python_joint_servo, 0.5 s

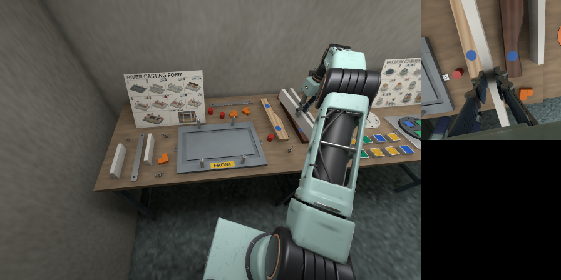R joints 5 61 -10 45 9 74 -41, 702 -107 1011, 1 -1 -100, 47 -88 1, 17. Torso joints 430. Base. Head 17 52. Camera -8 156 1559, 59 18 -79, 29 -96 0
arm.servo_j([0.090, 1.063, -0.176, 0.782, 0.154, 1.296, -0.709])
arm.gripper.move(0.017)
torso.move(0.430)
base.move(0.000, 0.000, 0.000)
head.move(0.294, 0.911)

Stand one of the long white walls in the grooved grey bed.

arm.servo_j([-0.066, 0.718, -0.116, 1.387, 0.086, 1.038, -1.005])
arm.gripper.move(0.000)
